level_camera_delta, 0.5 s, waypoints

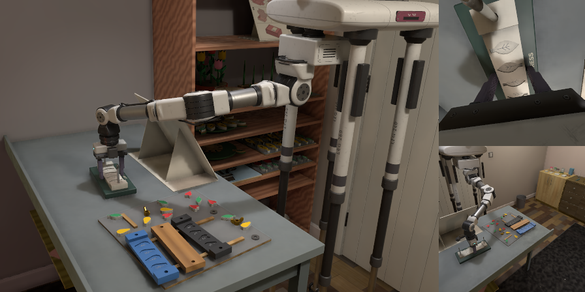R -373 640 1390, 0 100 0, 89 0 47, 63. Base. Camera 677, 1 35 94, 100 -3 0

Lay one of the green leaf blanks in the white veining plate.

R510426491500491500500 B500500500
